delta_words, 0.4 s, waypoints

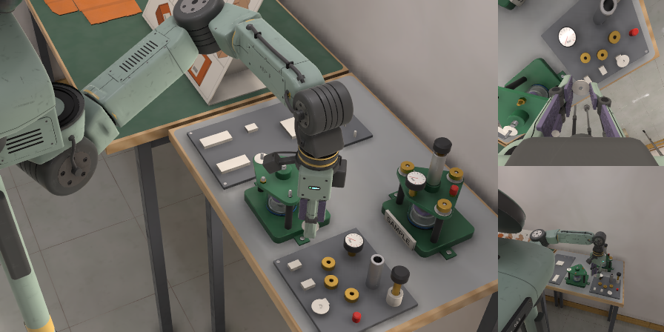R 114 898 802, 0 100 -1, -14 -1 -99, 28. Base. Camera 1005, 1 69 72, 100 -1 0

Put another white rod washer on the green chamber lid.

R right 2 up 33 away 64 tipaway 1 ccw 11 close 3 B500500500
